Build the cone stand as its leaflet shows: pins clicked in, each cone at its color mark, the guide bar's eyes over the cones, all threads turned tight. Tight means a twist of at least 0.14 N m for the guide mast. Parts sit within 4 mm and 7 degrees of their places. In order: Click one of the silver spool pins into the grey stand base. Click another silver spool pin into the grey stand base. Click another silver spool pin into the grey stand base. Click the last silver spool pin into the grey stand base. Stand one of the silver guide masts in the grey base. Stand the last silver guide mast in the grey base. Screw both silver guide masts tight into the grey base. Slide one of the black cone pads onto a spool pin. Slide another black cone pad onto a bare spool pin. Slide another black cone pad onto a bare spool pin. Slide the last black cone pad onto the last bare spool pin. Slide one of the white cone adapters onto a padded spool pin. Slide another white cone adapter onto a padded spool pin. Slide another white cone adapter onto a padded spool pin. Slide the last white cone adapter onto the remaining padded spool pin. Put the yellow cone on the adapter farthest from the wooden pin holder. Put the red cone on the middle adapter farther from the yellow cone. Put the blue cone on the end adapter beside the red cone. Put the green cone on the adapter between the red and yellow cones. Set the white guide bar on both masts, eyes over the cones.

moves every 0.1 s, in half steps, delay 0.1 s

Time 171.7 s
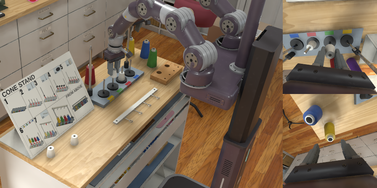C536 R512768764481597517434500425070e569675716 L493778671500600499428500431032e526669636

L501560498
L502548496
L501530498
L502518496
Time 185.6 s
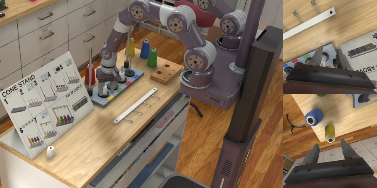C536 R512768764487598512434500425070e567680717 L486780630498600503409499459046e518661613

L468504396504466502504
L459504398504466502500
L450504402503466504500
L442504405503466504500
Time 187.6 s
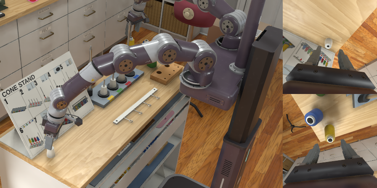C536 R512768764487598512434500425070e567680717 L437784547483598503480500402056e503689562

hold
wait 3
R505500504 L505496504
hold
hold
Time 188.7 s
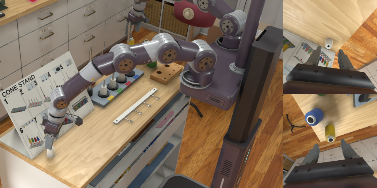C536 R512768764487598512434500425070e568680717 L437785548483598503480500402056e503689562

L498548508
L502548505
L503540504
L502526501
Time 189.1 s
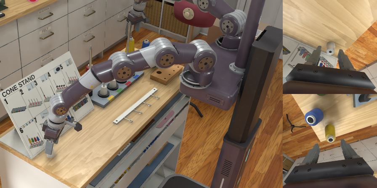C536 R512768764487598512434500425070e568680717 L436794550483599503480500402056e502699563

L503514499
L504504500
hold
hold
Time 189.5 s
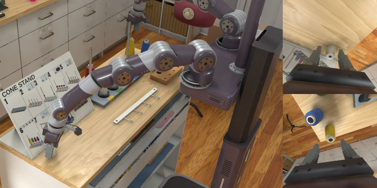C536 R512768764487598512434500425070e568680717 L436799549483598503480500402056e502703563

L502496501502498501472
hold
L502498501500500500500
hold
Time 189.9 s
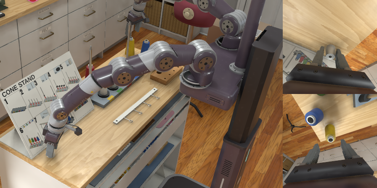C536 R512768764487598512434500425070e568680717 L436799550483598504481500402032e502703563

hold
L504498502500500500496
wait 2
L504482500
L506468505
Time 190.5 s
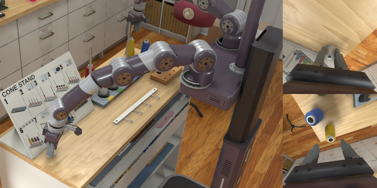C536 R512768764487598512434500425070e567681717 L436798550483598504480500402031e502703563

L512456521
L523452544500502500500
L536450568500506500500
L547450587500510500500
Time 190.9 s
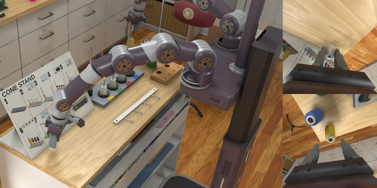C536 R512768764487598512434500425070e568680717 L439790556482598503480500402031e502692565

L550452598501514498500
L551456601501516498500
L551460601501518498500
L551462601501520498500
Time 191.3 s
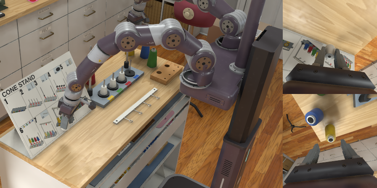C536 R512768765487598512434500425070e567680717 L449781576482598504470499405031e505674576

L552460603503520499500
L552460603503520499500
L551462601501520498500
L550462602501520498500
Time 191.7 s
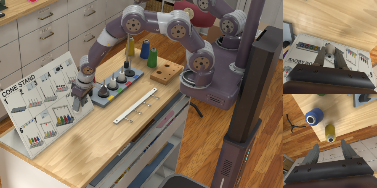C536 R512768765487598512434500425070e567680717 L459773597483598507457499410031e510662588

L550464602501520498500
L550468602503520499500
L552472603503520499500
L553474606501520498500
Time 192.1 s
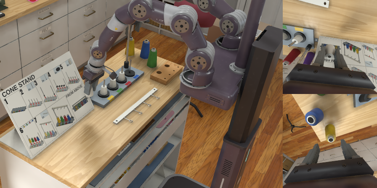C536 R512768765487598512434500425070e567680717 L470766618485598509445499417031e517654600

L553478606501520498500
L552484608503520499500
L553490606503520499500
L555492607501520498500
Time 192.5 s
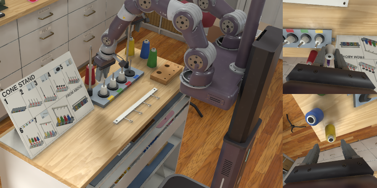C536 R512768765487598512434500425070e567680717 L481762640487598511433500425031e524650611

L553494606501518498500
L552498608502520501500
L552500608502520501500
L555500607503520499500
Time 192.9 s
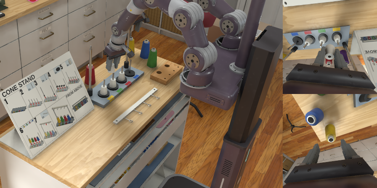C536 R512768765487598512434500425070e567680717 L492762662488598513424499436031e531651623

L555498607503520499500
L555500607503518499500
L553500606503516499500
L552500603502514501500
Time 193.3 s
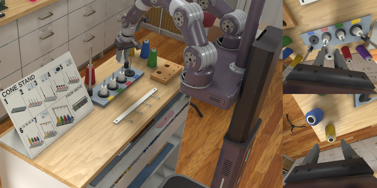C536 R513768765487598512434500425070e567680717 L503762684490598514416500446031e537655635

L546498593502510501500
L539498579503506499500
L530498557503504499500
L518498536
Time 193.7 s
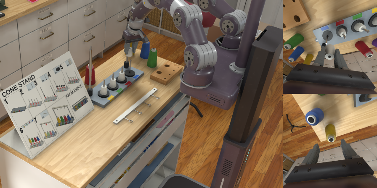C536 R513768765487598512434500425070e568680717 L512762703491598515413500451031e543661645

L510498516
L503498504
hold
hold
hold
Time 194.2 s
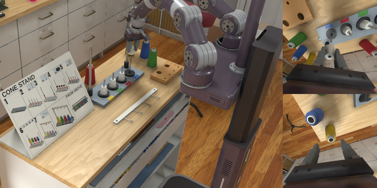C536 R513768765487598512434500425070e567680717 L514762706492598516412500452031e544663647

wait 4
L498498495
hold
hold
hold
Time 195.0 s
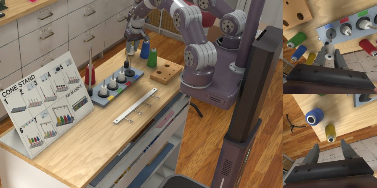C536 R513768765487598512434500425070e568680717 L513762706492598516412500452031e544663647

L502498496
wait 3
L502510492
L504524487
L503534488
L504536493
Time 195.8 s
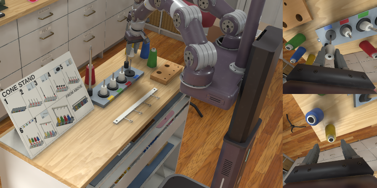C536 R513768765487598512434500425070e567680717 L514766705492598516412500452031e544664647

L503532495
L502528496
L501530498
L501540498
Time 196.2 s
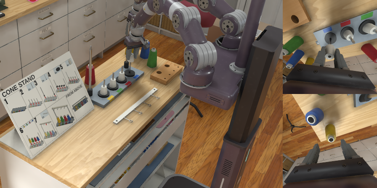C536 R513768765487598512434500425070e568680717 L514773704492598516412500452031e543669649

L502554496
L502566496
L502562496
L502550496
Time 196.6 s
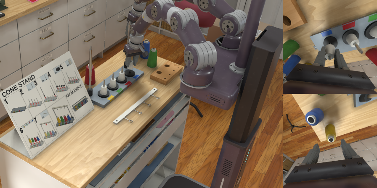C536 R513768765487598512434500425070e568680717 L514786704492598515412500452031e542678651

L501532498
L502518496
hold
L502504496
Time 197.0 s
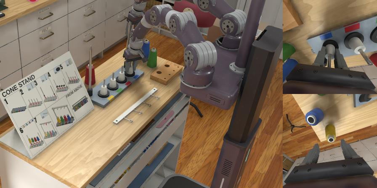C536 R513768765487598512434500425070e568680717 L514791704491598516412500452032e542685652

hold
hold
R497512496
R496528494
R496550494
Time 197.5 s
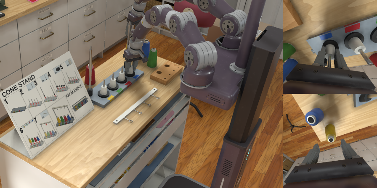C536 R512769765487598512434500425070e567681717 L514791704491598516412500452031e541685652

R498562495
R502564496
R501552498499500502500
R501536498
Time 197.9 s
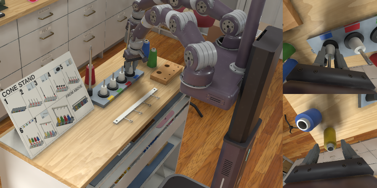C536 R512781764487599512434500425070e566692718 L514791704491598516412500452031e541685652

R502520496
R501506498
hold
hold
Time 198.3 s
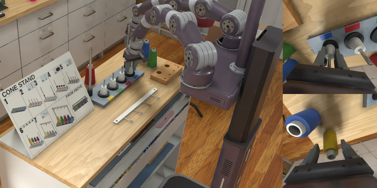C536 R512787764487598511434499425070e566697718 L514791704491598516412500452031e541685652

R499498497500500500470
hold
R502498496
hold
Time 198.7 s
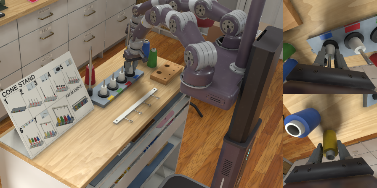C536 R512787764487598511434499425045e566698718 L514791704491598516412500452031e541685652

hold
R501496498500500500494
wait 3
R500496496
R499496493
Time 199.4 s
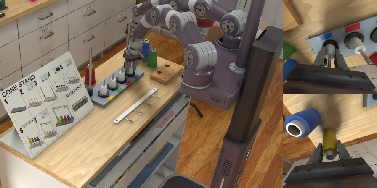C536 R512787764487599511434499425045e566698718 L514791704491598516412500452031e541685652

hold
R500496496
hold
hold
L502504496500500500514
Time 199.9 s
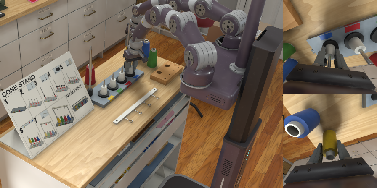C536 R512787764487599511434499425045e566697718 L514791704491598516412500452031e541685652

hold
hold
hold
R502490496 L500492496
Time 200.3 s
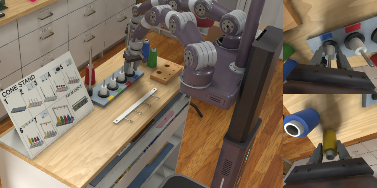C536 R511787764487599511434499425045e566697718 L514792705491598516412500452045e542685652

R503474495 L501478494
R503454495 L500458496
R500428491500496500500 L500436496
R494412479500492500500 L498422486498500499500
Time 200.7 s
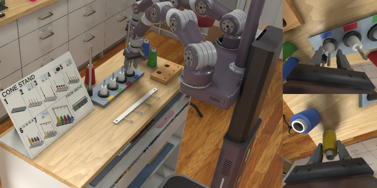C536 R511781764486598511434499425045e566692718 L514787704491598516412500452045e542681651

R487402463501488498500 L494418466
R477406442501482498500 L488424443496500498500
R465422421500478500500 L481440420495500497500
R458444404500478500500 L475460401493500496504
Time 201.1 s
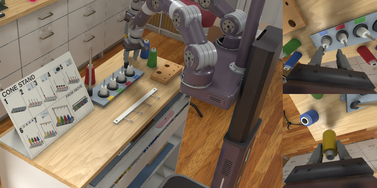C536 R508762755485598510442500418045e566675713 L512770696492599515412500452045e542666646

R453466395498476499500 L473478391493500496500
R451482391498476499500 L474492389493500496506
R453494390500476500500 L474498389493500496500
R457496388500476500500 L472502388493500496504
